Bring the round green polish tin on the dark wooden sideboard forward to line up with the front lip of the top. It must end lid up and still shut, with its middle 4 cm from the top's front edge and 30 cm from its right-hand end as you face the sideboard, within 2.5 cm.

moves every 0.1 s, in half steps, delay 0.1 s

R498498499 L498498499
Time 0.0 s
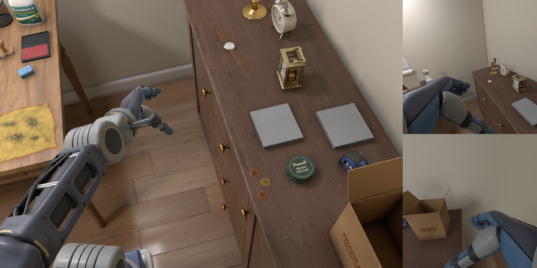C556 R538677258513567573596509475080t513490603i518589604m503590605r489590602e437604232 L470662375557577530532513406080t513510603i518411604m503411605r489410602e432613259

L511502509499500497500
L530508523500502493500
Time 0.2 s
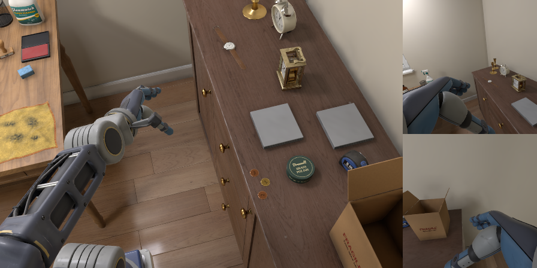C556 R538677258513567573596509475080t513490603i518589604m503590605r489590602e437604232 L470662375557577530532513406080t513510603i518411604m503411605r489410602e432613259

L551520536498504487500
L569528545498504485500
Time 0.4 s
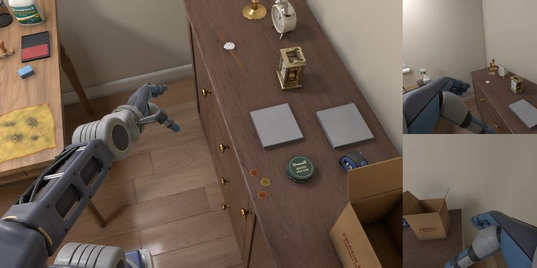C556 R538677258513567573596509475080t513490603i518589604m503590605r489590602e437604232 L475664378560575529531511406080t513510603i518411604m503411605r489410602e432611263

L579538544498502485500
L585546538497502486500
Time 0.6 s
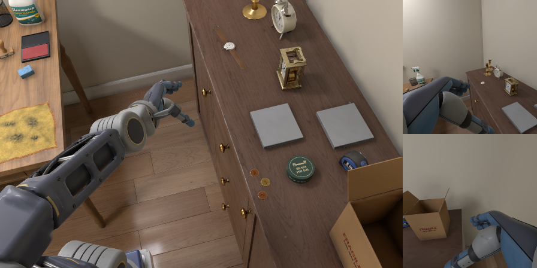C556 R538677258513567573596509475080t513490603i518589604m503590605r489590602e437604232 L483667383564572527530508405080t513510603i518411604m503411605r489410602e430607274

L585550529496500488500
L586556520497500489500
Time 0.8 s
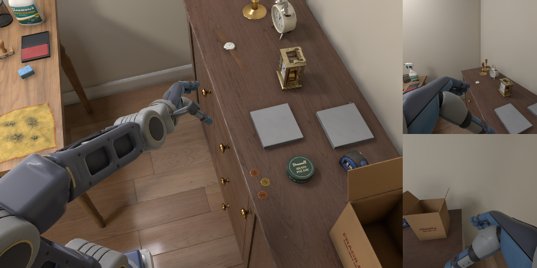C556 R538677258513567573596509475080t513490603i518589604m503590605r489590602e437604232 L493673387568569526530506405080t513510603i518411604m503411605r489410602e431604286

L584560512498500492500
L582564504499500494500
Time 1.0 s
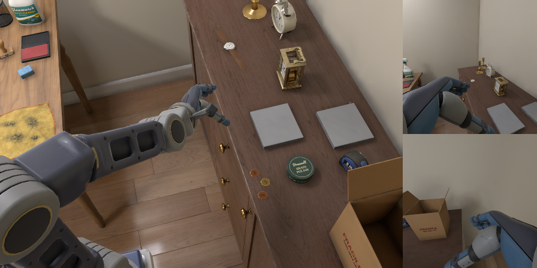C556 R538677258513567573596509475080t513490603i518589604m503590605r489590602e437604232 L502679389570567525530504405080t513510603i518411604m503411605r489410602e435603297

L579568495498498496500
L577572486499498497500
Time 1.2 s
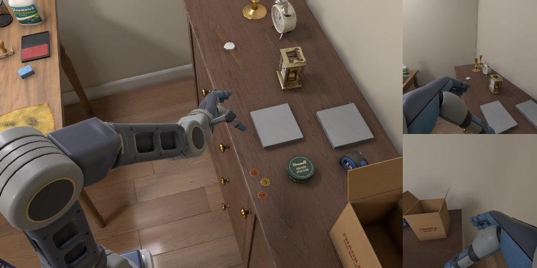C556 R538677258513567573596509475080t513490603i518589604m503590605r489590602e437604232 L511686390571566525531502405080t513510603i518411604m503411605r489410602e441604307

L571574480
L566576473502500501500
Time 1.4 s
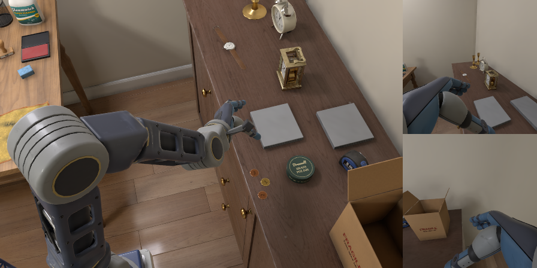C556 R538677258513567573596509475080t513490603i518589604m503590605r489590602e437604232 L520694388571565525532502405080t513510603i518411604m503411605r489410602e447606316

L562576465503500502500
L557578460505498503500
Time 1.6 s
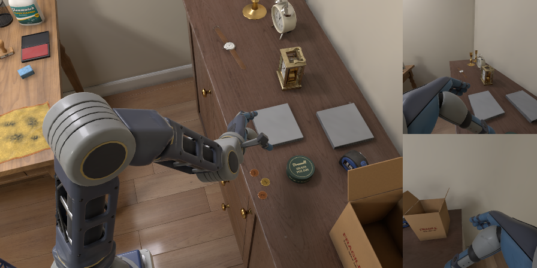C556 R538677258513567573596509475080t513490603i518589604m503590605r489590602e437604232 L527703385571566526532503405080t513510603i518411604m503411605r489410602e455609324

L550574458507500504500
L541566457506500506500
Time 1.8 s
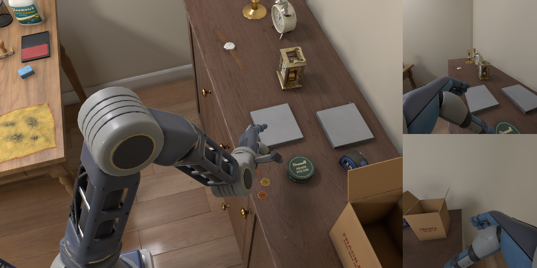C556 R538677258513567573596509475080t513490603i518589604m503590605r489590602e437604232 L533712381570566527532505405080t513510603i518411604m503411605r489410602e464614330

L529552461505500503500
L520540468505502503500
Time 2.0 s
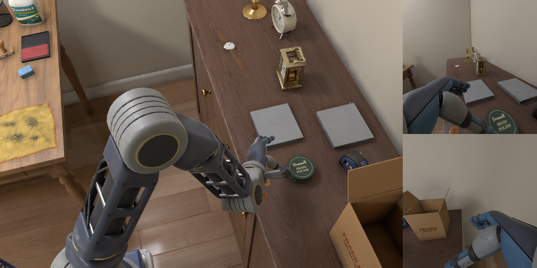C556 R538677258513567573596509475080t513490603i518589604m503590605r489590602e437604232 L537719376568567529532508406080t513510603i518411604m503411605r489410602e472619333

L513526480503502502500
hold
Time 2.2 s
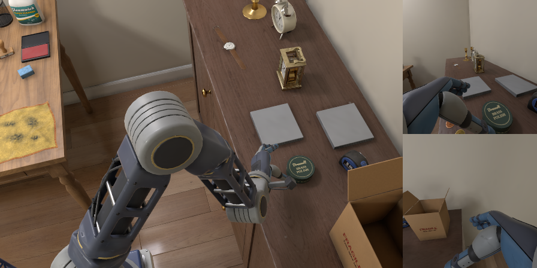C556 R538677258513567573596509475080t513490603i518589604m503590605r489590602e436604232 L539723373568567529531510405080t513510603i518411604m503411605r489410602e478622334

L498500499
hold
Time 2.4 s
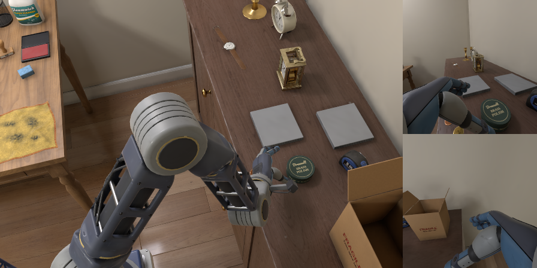C556 R538677258513567573596509475080t513490603i518589604m503590605r489590602e436604232 L539723373568567530531510406080t513510603i518411604m503411605r489410602e480624335

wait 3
L497496498
hold
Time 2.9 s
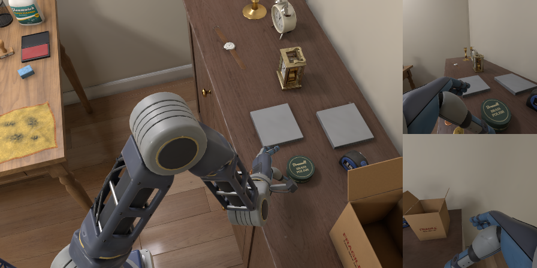C556 R538677258513567573596509475080t513490603i518589604m503590605r489590602e436604232 L539723373568567530531510405080t513510603i518411604m503411605r489410602e480623335

hold
L500500500
L510510506
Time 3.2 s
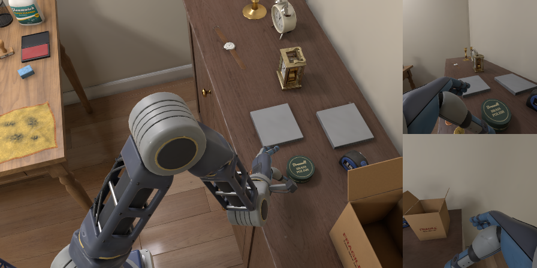C556 R538677258513567573596509475080t513490603i518589604m503590605r489590602e436604232 L539723373568567530531510405080t513510603i518411604m503411605r489410602e479623335

L526522511
L535532515
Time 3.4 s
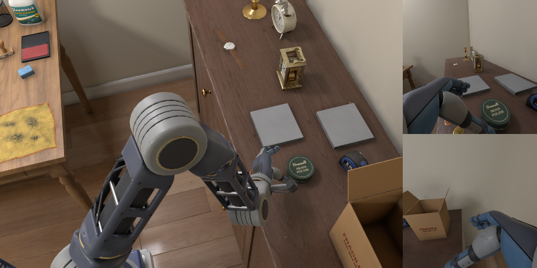C556 R538677258513567573596509475080t513490603i518589604m503590605r489590602e436604232 L540724373568567530531510405080t513510603i518411604m503411605r489410602e480624335

L540536515
L539538517e534544525
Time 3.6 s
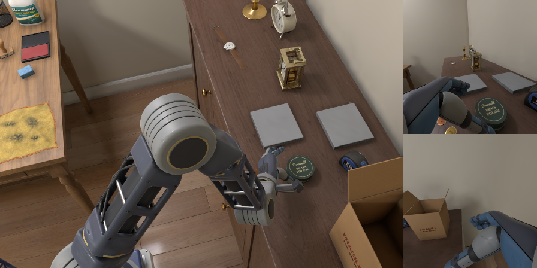C556 R538677258513567573596509475080t513490603i518589604m503590605r489590602e437604232 L544728375568567529531510405080t513510603i518411604m503411605r489410602e484628337

L535536515e530542523
L529530513e527536517
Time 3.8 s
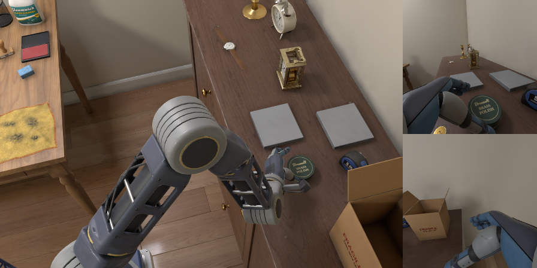C556 R538677258513567573596509475080t513490603i518589604m503590605r489590602e436604232 L549732377568567529531510405080t513510603i518411604m503411605r489410602e488633340

L524524510e521530511
L516518508e516524508
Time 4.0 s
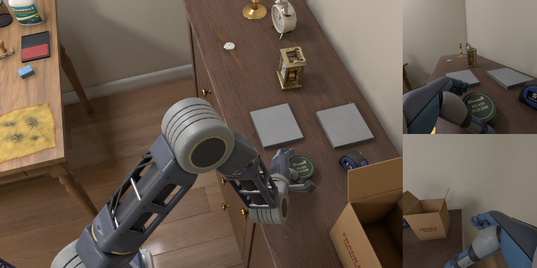C556 R538677258513567573596509475080t513490603i518589604m503590605r489590602e436604232 L552736378568567529531510405080t513510603i518411604m503411605r489410602e491637342

L511514505e512518507
hold
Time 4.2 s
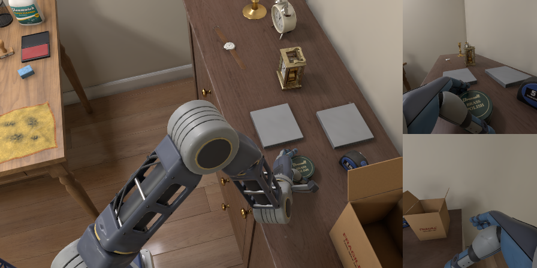C556 R538677258513567573596509475080t513490603i518589604m503590605r489590602e436604232 L554738379568567529531510405080t513510603i518411604m503411605r489410602e492639343

hold
L497498501
